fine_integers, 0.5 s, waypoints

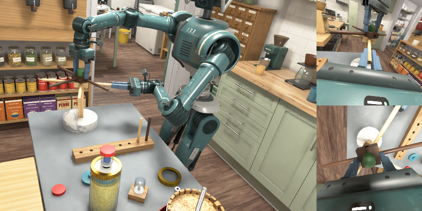R 582 14 1064, -1 0 -100, -60 80 0, 59. L 437 28 1019, 99 -10 0, -10 -99 0, 11. Base. Camera 637 1122 1518, -33 -82 -46, -94 29 16
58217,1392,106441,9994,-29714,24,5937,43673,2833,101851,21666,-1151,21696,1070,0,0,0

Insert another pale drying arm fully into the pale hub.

58118,1410,106636,9961,-29678,4,4932,43727,2984,102313,21882,-1153,21543,0,-12,-8,1
